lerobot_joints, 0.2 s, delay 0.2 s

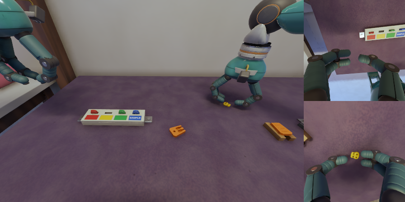R joints 63 53 -56 86 -107 86 165, 504 -254 11, -2 1 -100, 54 84 0, 28, tips 0 -24 130, 12 22 130, -12 22 130. L joints 76 71 -64 115 -91 87 -40, 415 240 132, -1 0 -100, -18 -98 0, 16, tips 0 17 130, 12 -16 130, -12 -16 130. Torso joints 475. Base. Head 0 36. Camera 195 0 243, 81 0 -59, 0 -100 0
{"right_j1.pos": 62.6, "right_j2.pos": 53.3, "right_j3.pos": -55.7, "right_j4.pos": 86.1, "right_j5.pos": -106.6, "right_j6.pos": 85.9, "right_j7.pos": 164.9, "right_grip.pos": 22, "right_thumb_x.pos": 0.0, "right_thumb_y.pos": -23.5, "right_thumb_z.pos": 129.8, "right_index_x.pos": 11.5, "right_index_y.pos": 21.7, "right_index_z.pos": 130.3, "right_middle_x.pos": -11.5, "right_middle_y.pos": 21.9, "right_middle_z.pos": 130.4, "left_j1.pos": 76.2, "left_j2.pos": 71.4, "left_j3.pos": -63.5, "left_j4.pos": 115.1, "left_j5.pos": -90.6, "left_j6.pos": 87.3, "left_j7.pos": -39.7, "left_grip.pos": 13, "left_thumb_x.pos": 0.0, "left_thumb_y.pos": 17.4, "left_thumb_z.pos": 129.7, "left_index_x.pos": 11.5, "left_index_y.pos": -15.9, "left_index_z.pos": 130.4, "left_middle_x.pos": -11.5, "left_middle_y.pos": -16.0, "left_middle_z.pos": 130.2, "t1.pos": 474.9, "forward.pos": 0.0, "left.pos": 0.0, "turn_left.pos": 0.0, "pan.pos": 0.0, "tilt.pos": 36.0}

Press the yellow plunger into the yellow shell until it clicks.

{"right_j1.pos": 55.7, "right_j2.pos": 47.9, "right_j3.pos": -42.9, "right_j4.pos": 86.2, "right_j5.pos": -115.3, "right_j6.pos": 93.3, "right_j7.pos": 172.1, "right_grip.pos": 22, "right_thumb_x.pos": 0.0, "right_thumb_y.pos": -23.5, "right_thumb_z.pos": 129.9, "right_index_x.pos": 11.5, "right_index_y.pos": 21.8, "right_index_z.pos": 130.2, "right_middle_x.pos": -11.5, "right_middle_y.pos": 21.3, "right_middle_z.pos": 130.6, "left_j1.pos": 76.1, "left_j2.pos": 71.3, "left_j3.pos": -63.5, "left_j4.pos": 115.1, "left_j5.pos": -90.6, "left_j6.pos": 87.3, "left_j7.pos": -39.7, "left_grip.pos": 13, "left_thumb_x.pos": 0.0, "left_thumb_y.pos": 16.7, "left_thumb_z.pos": 129.7, "left_index_x.pos": 11.5, "left_index_y.pos": -16.0, "left_index_z.pos": 130.3, "left_middle_x.pos": -11.5, "left_middle_y.pos": -15.3, "left_middle_z.pos": 130.2, "t1.pos": 475.1, "forward.pos": -0.1, "left.pos": 0.1, "turn_left.pos": 0.0, "pan.pos": 0.0, "tilt.pos": 35.9}
